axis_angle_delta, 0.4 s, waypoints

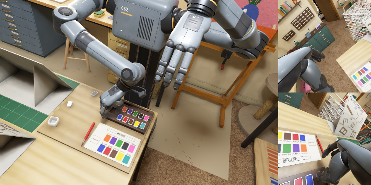R 479 79 70, 0 1 -100, 78 -63 -1, 26, tips 17 17 123, 26 75 124, 6 44 75, -13 40 67. L 538 279 454, 0 0 -100, -100 0 0, 96, tips 17 13 122, 29 -106 123, 6 -107 125, -18 -107 121. Camera 949 338 742, -68 -22 -70, -42 90 14

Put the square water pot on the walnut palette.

right position: 8.4 -13.0 0.2; rotation: -0.01 0.01 -1.00 28.4; gripper: 2.6; thumb: 0.0 0.0 0.0; index: 0.0 0.0 0.0; middle: 0.0 0.0 0.0; ring: 0.0 0.0 0.0
left position: 0.0 0.0 0.0
